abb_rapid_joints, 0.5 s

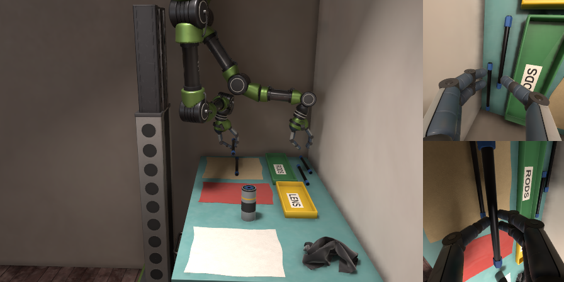R joints -70 -1 95 12 -98 71, 252 127 946, 46 -1 -89, 89 0 46, 10, tips 0 -13 144, 12 14 146, -12 14 146. L joints -14 27 59 6 -111 15, 601 90 958, 26 0 -97, -97 0 -26, 24, tips 0 21 146, 12 -20 147, -12 -20 147. Torso joints 826. Base. Camera 242 -1634 1491, -5 96 -28, 100 5 -1
T_ROB_R: MoveAbsJ [-69.7,-1.4,95.2,11.6,-98.4,71.1], vmax, fine, tool0;
T_ROB_R: g_MoveTo 9.7;
T_ROB_R: Set_thumb [0.0,-13.0,144.1];
T_ROB_R: Set_index [11.5,13.9,145.9];
T_ROB_R: Set_middle [-11.5,13.7,146.1];
T_ROB_L: MoveAbsJ [-13.8,27.3,59.1,6.4,-110.5,14.8], vmax, fine, tool0;
T_ROB_L: g_MoveTo 24.3;
T_ROB_L: Set_thumb [0.0,21.2,145.7];
T_ROB_L: Set_index [11.5,-20.0,147.0];
T_ROB_L: Set_middle [-11.5,-20.3,147.0];
Set_torso [825.7];
Set_base [0.0,0.0,0.0];

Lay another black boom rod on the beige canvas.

T_ROB_R: MoveAbsJ [-73.0,7.4,85.1,11.7,-95.9,73.9], vmax, fine, tool0;
T_ROB_R: g_MoveTo 0.0;
T_ROB_R: Set_thumb [0.0,6.8,134.3];
T_ROB_R: Set_index [11.5,-2.9,138.1];
T_ROB_R: Set_middle [-11.5,-4.2,138.1];
T_ROB_L: g_MoveTo 23.7;
T_ROB_L: Set_thumb [0.0,21.3,145.7];
T_ROB_L: Set_index [11.5,-19.8,147.1];
T_ROB_L: Set_middle [-11.5,-20.1,147.1];
Set_base [-0.1,-0.1,0.0];
